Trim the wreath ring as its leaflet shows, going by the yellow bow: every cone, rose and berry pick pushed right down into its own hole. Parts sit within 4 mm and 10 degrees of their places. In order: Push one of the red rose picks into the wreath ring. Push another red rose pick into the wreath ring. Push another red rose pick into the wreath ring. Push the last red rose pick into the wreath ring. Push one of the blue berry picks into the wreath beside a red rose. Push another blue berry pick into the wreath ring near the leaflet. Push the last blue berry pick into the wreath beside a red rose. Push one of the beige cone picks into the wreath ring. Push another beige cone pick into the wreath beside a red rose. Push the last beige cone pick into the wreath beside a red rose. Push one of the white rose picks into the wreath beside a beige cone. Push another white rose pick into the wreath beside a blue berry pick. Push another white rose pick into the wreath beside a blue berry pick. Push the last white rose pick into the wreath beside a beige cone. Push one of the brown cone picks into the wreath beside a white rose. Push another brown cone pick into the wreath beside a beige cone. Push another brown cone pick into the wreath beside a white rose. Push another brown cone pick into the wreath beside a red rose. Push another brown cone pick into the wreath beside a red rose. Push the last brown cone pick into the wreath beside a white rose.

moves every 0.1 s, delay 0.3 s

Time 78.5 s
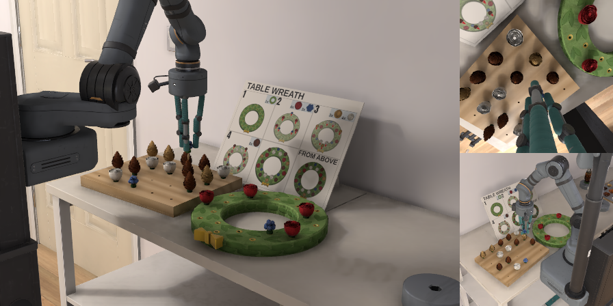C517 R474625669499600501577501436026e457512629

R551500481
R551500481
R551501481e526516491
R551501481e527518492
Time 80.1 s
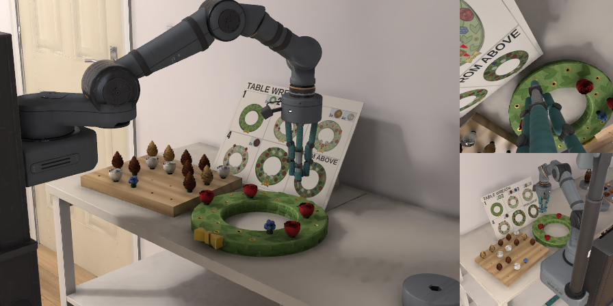C517 R545635644500600501577500436026e497538620

R498516500
R499520501
R499518500
R500515500
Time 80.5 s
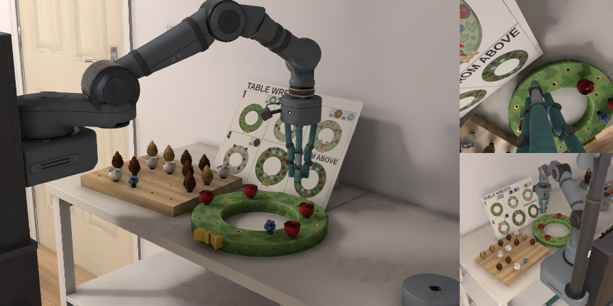C517 R545636644500600500577500436026e497539621

R500513500
R500512500
R500511500
R500507500
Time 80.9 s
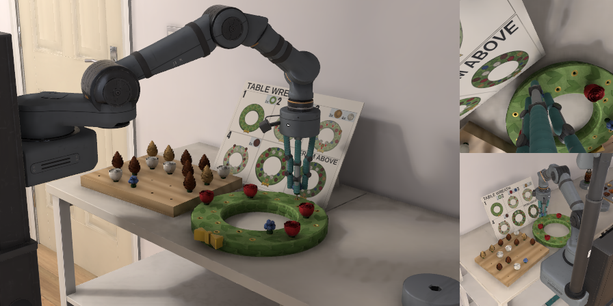C517 R545645644500600500577500436026e498542622

hold
hold
R500503500500500501513
R500502500
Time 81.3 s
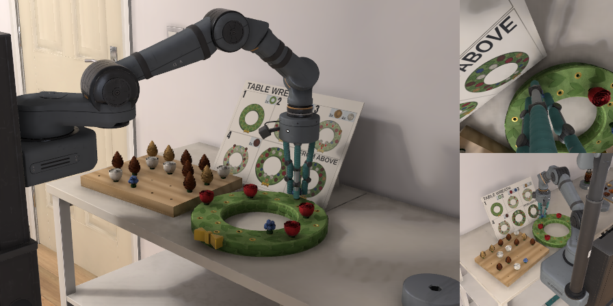C517 R545648644500600500577500436026e499545622

hold
hold
hold
hold
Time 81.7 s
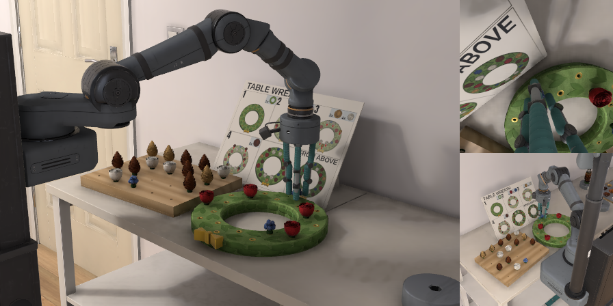C517 R545649644499600500577501436036e499545622

R501500500
hold
hold
hold
R500488500
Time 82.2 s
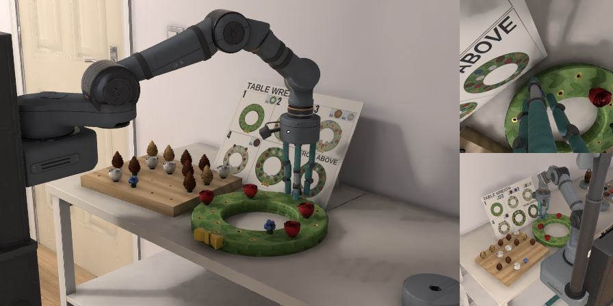C517 R545648644499600500577500436039e499545622

R498475500
R492464501
R484461503
R470470507500499500500
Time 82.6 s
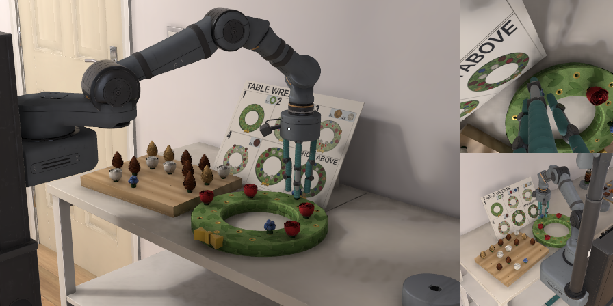C517 R545645644500600500577500436039e499544622

R456484509
R449493510499498501500
R448498511499498501500
R448500511500497501500e473484501
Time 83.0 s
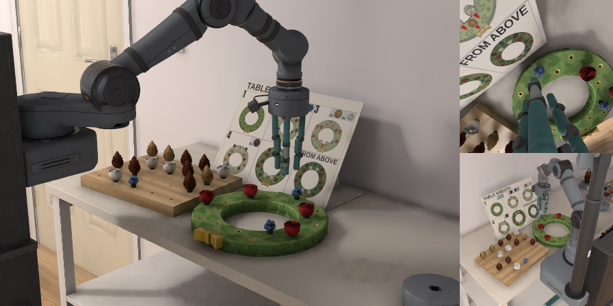C517 R538632645500600501577500437039e491531620

R449500511500497501500e473486501
R448500510500498501500e473487502
R448500511500498501500
R448500511500497501500
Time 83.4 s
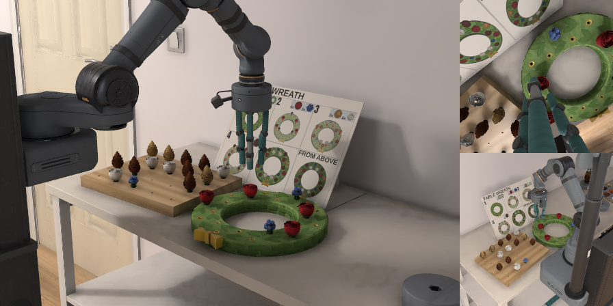C517 R513630650501600500580499440039e478521620

R449500511500497502500
R449500511500498502500
R448500511500498501500
R448500511500497501500
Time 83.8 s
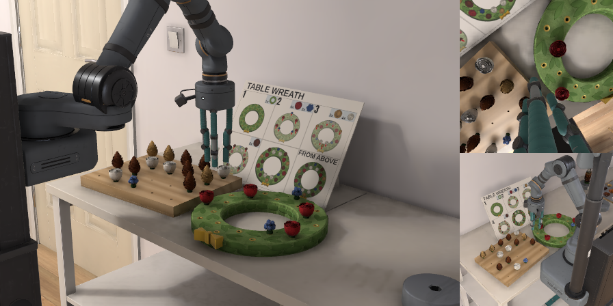C517 R490630655501600500582499443039e465515622

R448500511500497501500
R448500511500497501500
R449500511
R450502511500498501500
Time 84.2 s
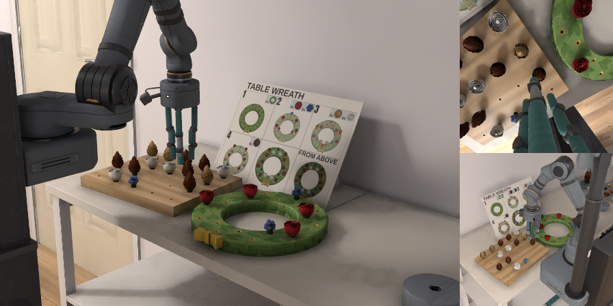C517 R467630659501600500584499446039e454511624

R453506510500497502500
R465511508
R478513505500499501500
R490509502500499501500
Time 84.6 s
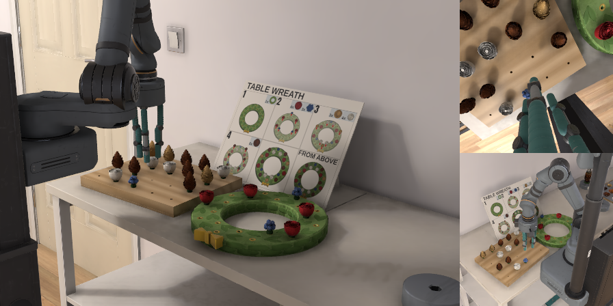C517 R445631663501600500586499449039e443509628

hold
hold
hold
R500509501
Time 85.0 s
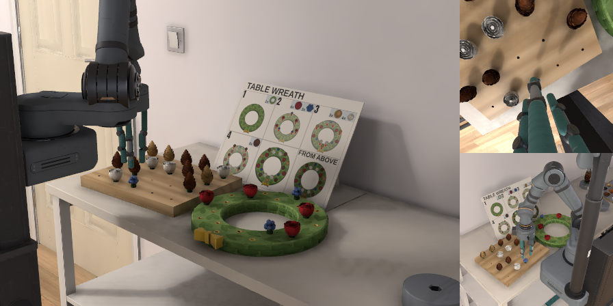C517 R437635665500600500587500451039e438511634

R500518501
R501522500
R501522500e500517511
R500520500e500515511
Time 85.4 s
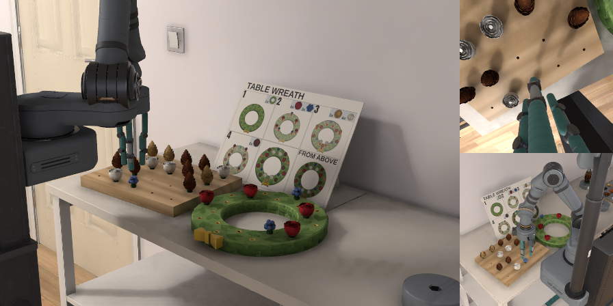C517 R437636665500600500587500451039e438512635

R499516499501500500481e499511509
R500509500
R500504500
hold
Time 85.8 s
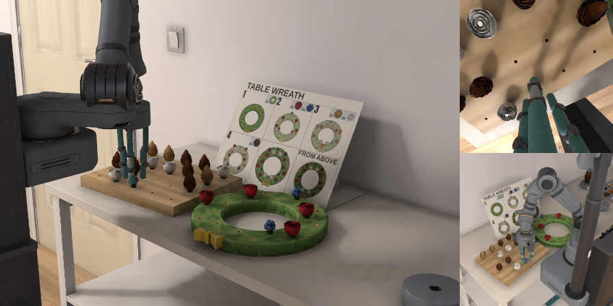C517 R437646665500600500587500451039e438518641

hold
hold
R500500500500500500494
hold
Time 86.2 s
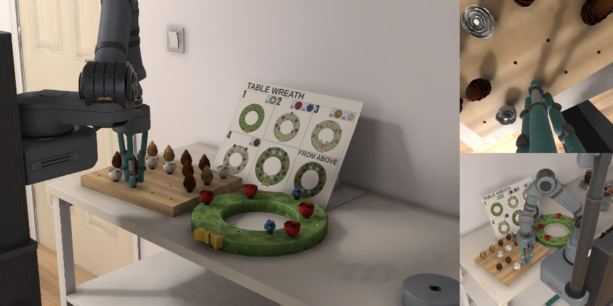C517 R437649665500600500587500451026e438520643

hold
R500490500
R501479500
R502468498
R504461496
R513460489
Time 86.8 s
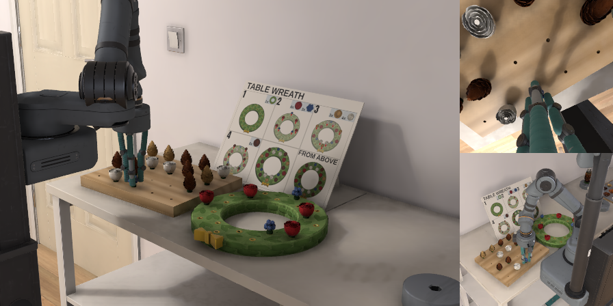C517 R437648665500600500587500451026e438519642

R524465481
R535478473499500500500
R541490467
R543498466
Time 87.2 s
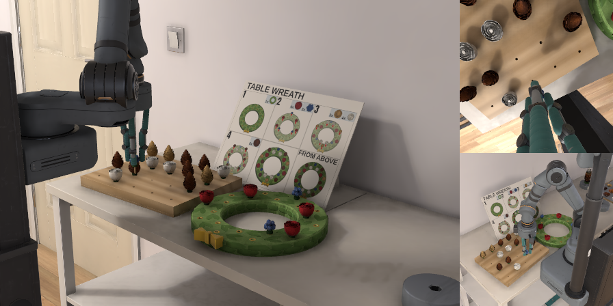C517 R440631663500600501587501451026e439508629

R542500466e514502474
R543500465e514502475
R542500465
R542501466
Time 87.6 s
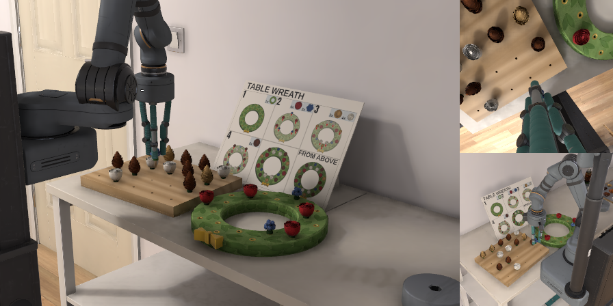C517 R456625650499600501587502451026e446504615

R543502467
R542505468
R538510469
R527516478
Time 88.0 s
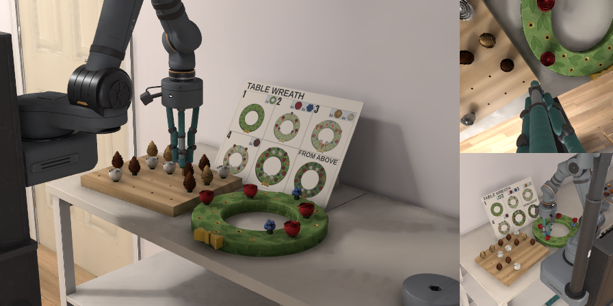C517 R475625636499600501587502451026e453505605

R516519488
R507513496
hold
hold
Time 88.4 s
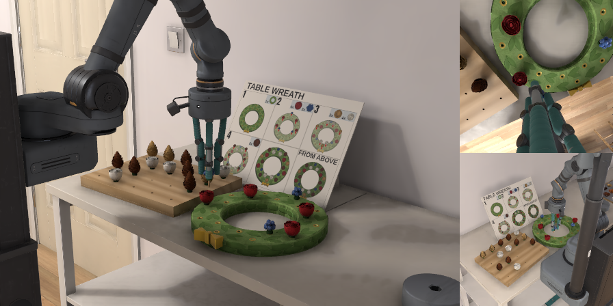C517 R490629623498600501587502451026e462509601

hold
R501510499
R501520499
R500523499
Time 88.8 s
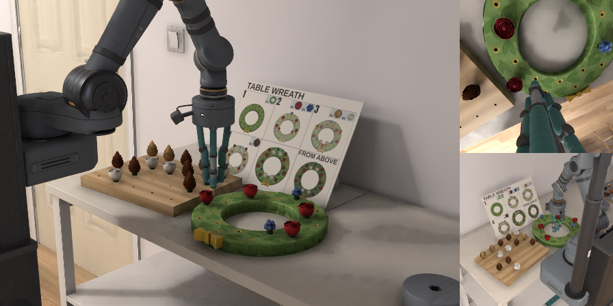C517 R492632622500600500587500451026e465511602

R500522499
R500519500
R500515500
R500513500
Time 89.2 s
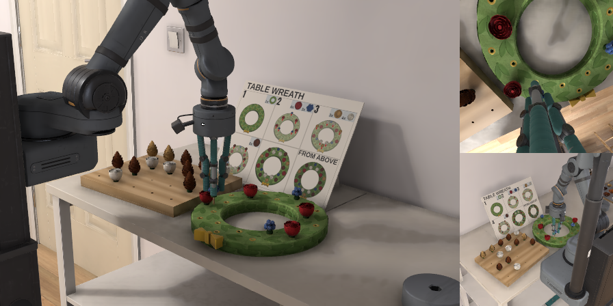C517 R492639622499600500587501451026e469514604

R500512500
R500508500
hold
R500502500
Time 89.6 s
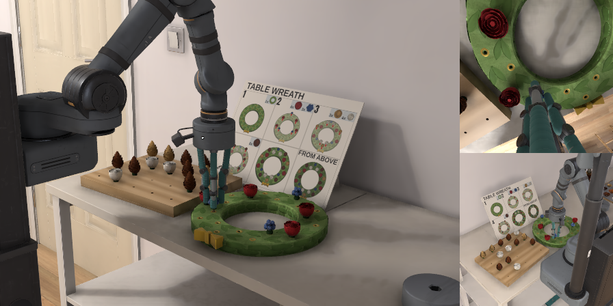C517 R492646622499600500587501451026e473519607

hold
R500502500500500500513
hold
R500500500
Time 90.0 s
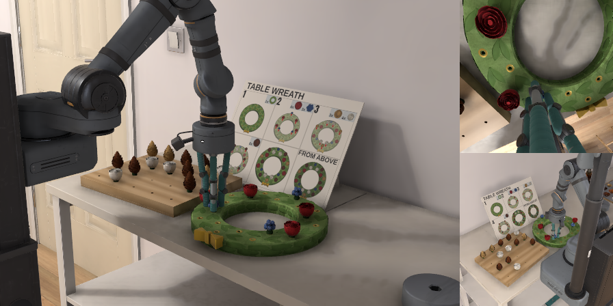C517 R492648622500600500587500451026e474520608

hold
hold
hold
hold
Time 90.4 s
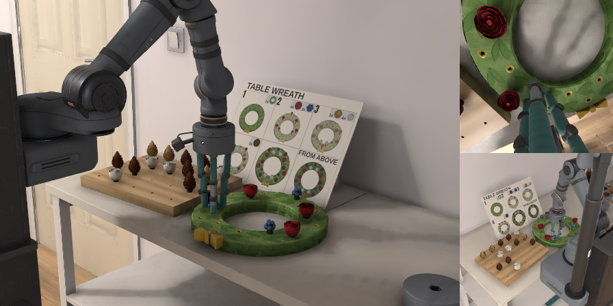C517 R492649622500600500587500451037e474520608

R500489500
R500477501
R499467506
R498462513499499500506
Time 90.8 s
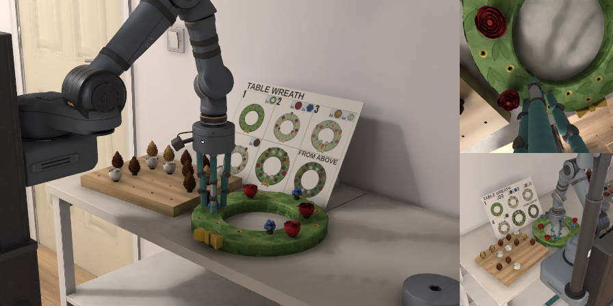C517 R492648622500600500587500451039e474520608

R498469528499498500500
R496481541499496500500e489498517
R496493548500494500500e496504525
R495498549500493501500
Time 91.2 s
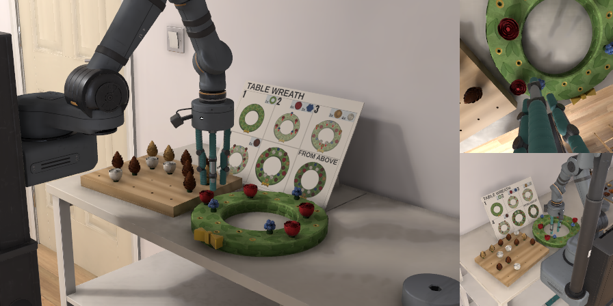C517 R492635625500600500587500451039e466512605

R495500550500493501500
R495501551500492500500
R495504549501492499500
R495506544501493500500
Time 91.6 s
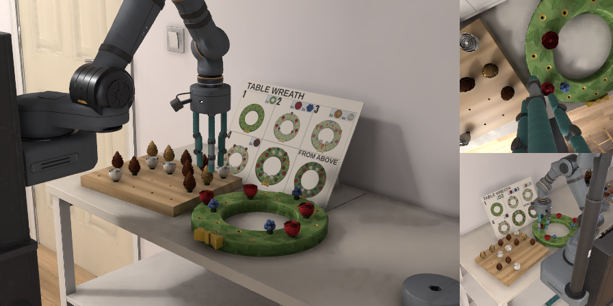C517 R490630644500600500591500458045e464512615

R497510533501494500500
R498513520501495500500
R499509509
R500503502501499499500
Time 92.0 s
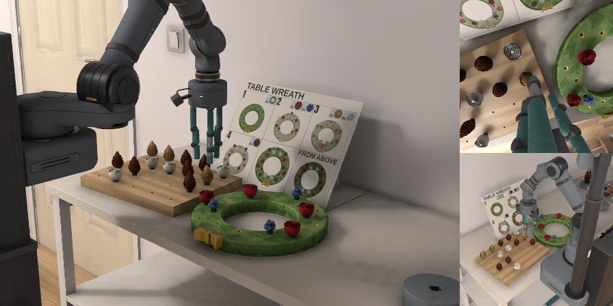C517 R487631665500600499595500469045e464516630

hold
hold
R500508501
R499517501
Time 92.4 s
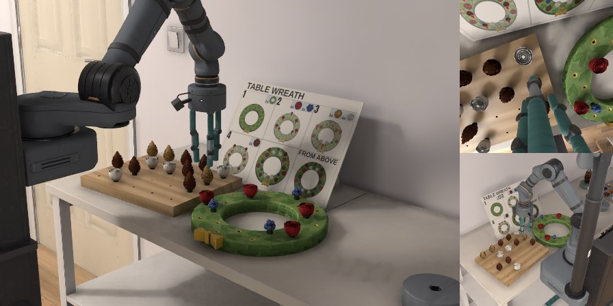C517 R487635670500600500596500473045e465519635

R499522502
R500523501
R500520500
R500515499500500500481
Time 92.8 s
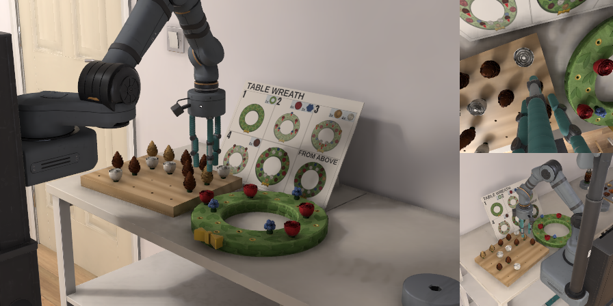C517 R486640671500600500596500473045e466521637

R500509499
R500504500
R500501500
hold
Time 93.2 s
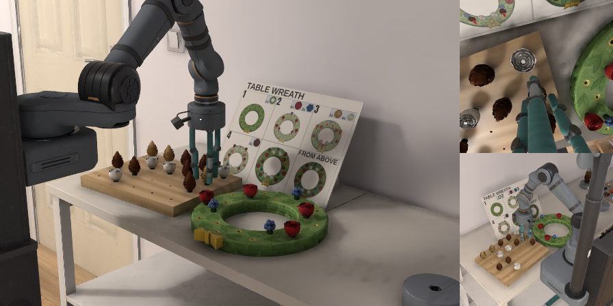C517 R486647671500600500596500473045e468526641

hold
hold
R500500500500500500493
R500500500500500500504
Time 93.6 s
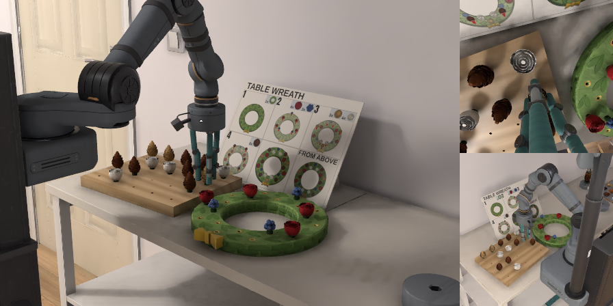C517 R486649671500600500596500473032e468527641

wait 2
R500491500
R500480500
R500468498
R500460494
R501460483
R503464470
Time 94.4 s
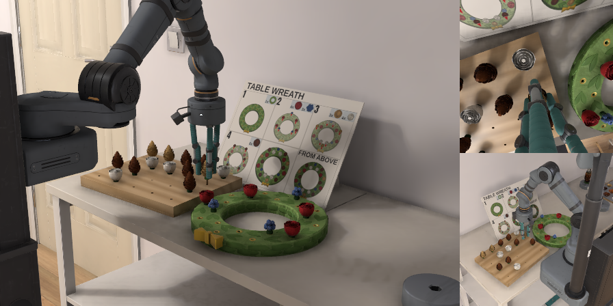C517 R486644671500600500596500473032e467524639

R504477457
R505490448
R505498446
R505500446
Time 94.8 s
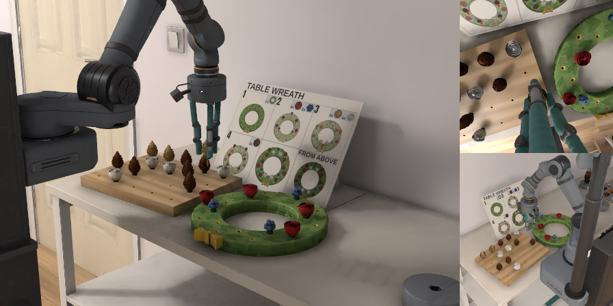C517 R487626662501600501596499473032e462513627

R505500447e496496463
R505500446
R504500446
R505500446
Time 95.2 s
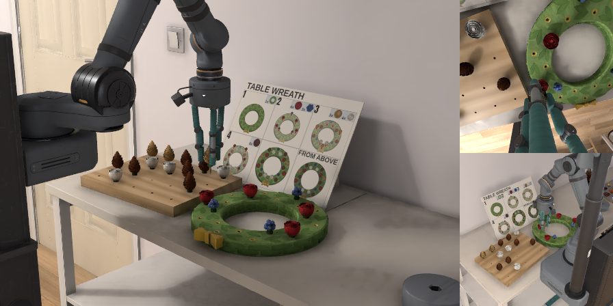C517 R490625638500600500596500473032e461509611

R505501447
R505502448
R505508450
R504516456
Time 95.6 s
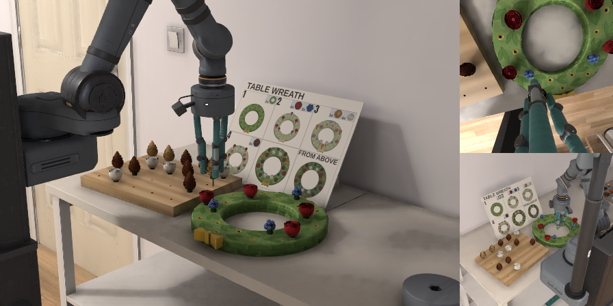C517 R492625618500600501596500474032e459507595

R503521470
R501521485
R500513495
R500504499
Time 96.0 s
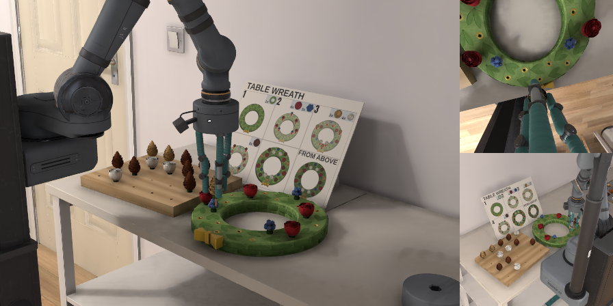C517 R494630594500600501596500473032e461508584

hold
hold
R501509501
R501517501
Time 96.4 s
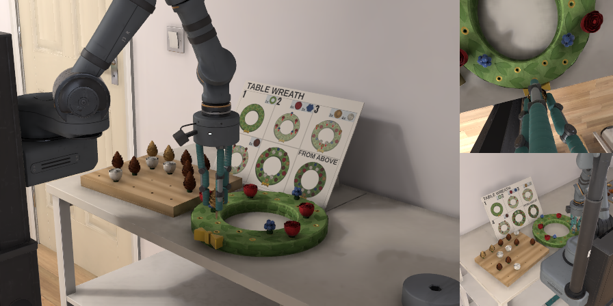C517 R495635592500600500596500473032e465511583

R501519500
R500518500
R500516500
R500514500
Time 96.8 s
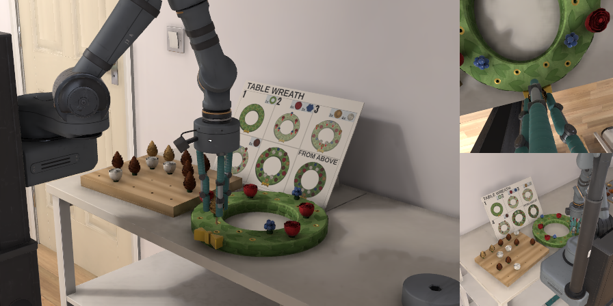C517 R495639592500600500596500473032e468513584

R500512500
R500511500
hold
R500502500
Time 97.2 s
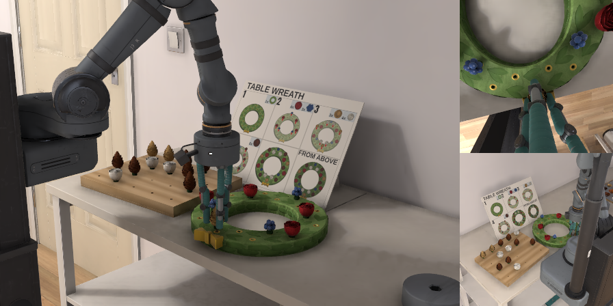C517 R495646592500600500596500473032e473517585

hold
hold
R500501500500500500513
hold
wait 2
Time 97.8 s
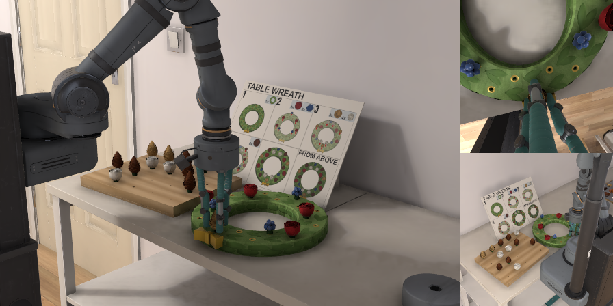C517 R495648592500600500596500473032e475519586

R500499500
hold
hold
hold
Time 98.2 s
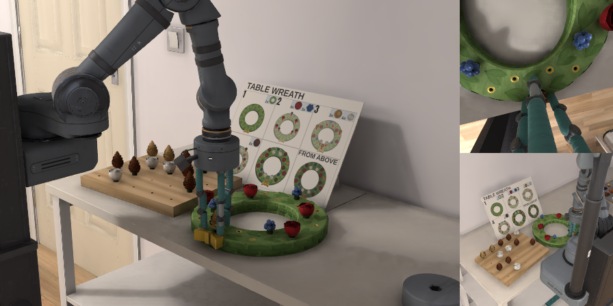C517 R495649592500600500596500473045e475519586

R500487500
R499473502
R497463509
R494461520500500501500
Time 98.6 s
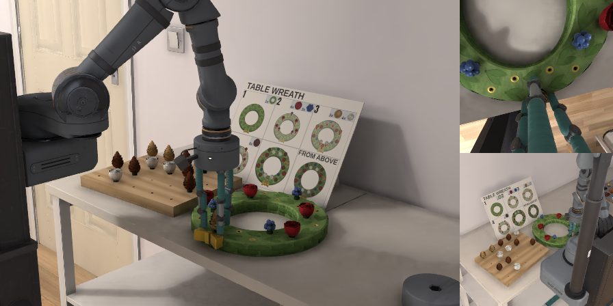C517 R495648592500600500596500473045e475519586

R490471535
R487486548
R485495554e492499529
R484499554
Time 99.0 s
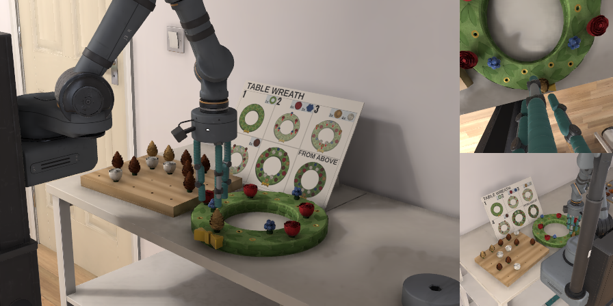C517 R494634596500600500596500473045e464510586

R483500553
R484500554
R485500555
R484500554
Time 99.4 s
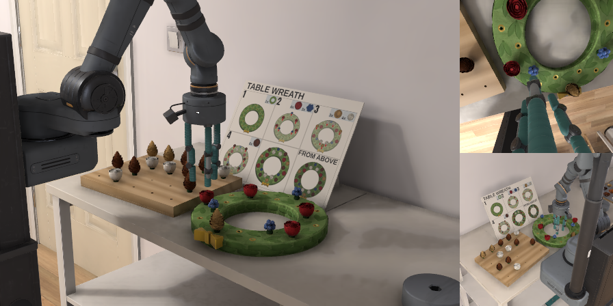C517 R487630618500600499596500473045e460508598

R484500554
R484500553
R484500554
R485500554
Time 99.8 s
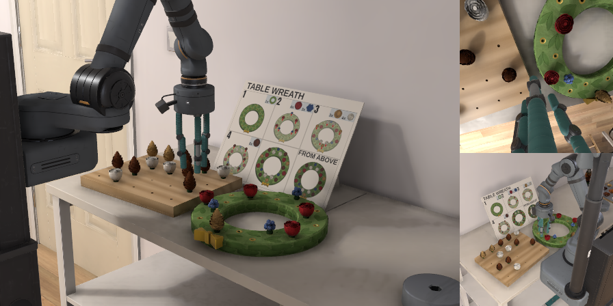C517 R479630644500600499596500473045e458509613

R485500553
R485500553
R484500554
R484500554
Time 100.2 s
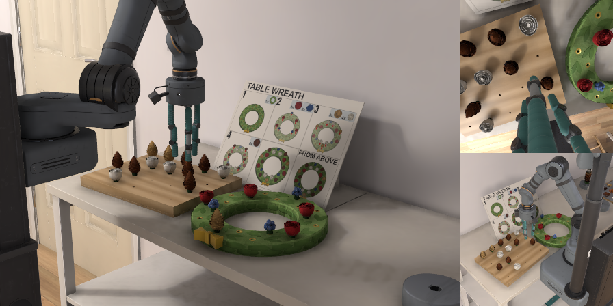C517 R472630668500600499596500473045e456512630

R485500553
R485501553
R485503553e491518534
R486506550
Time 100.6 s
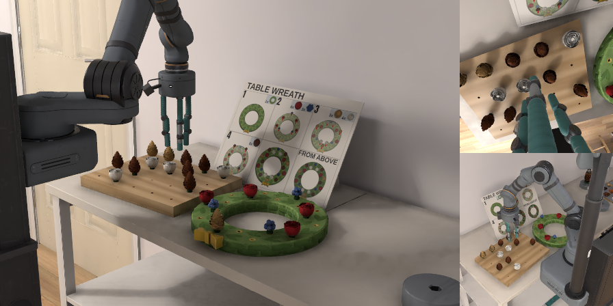C517 R465630688499600499596500473045e453517647

R489511537
R493514524
R498509511
hold
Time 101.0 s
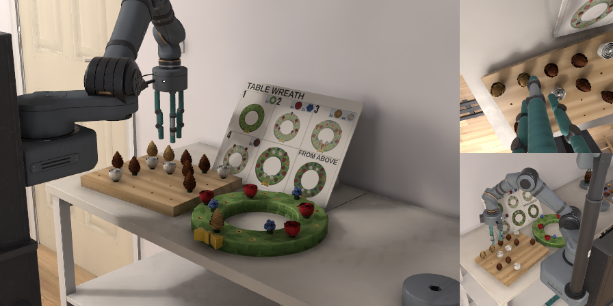C517 R458632713499600499596500473045e449525663

hold
hold
R499509500
R499517499
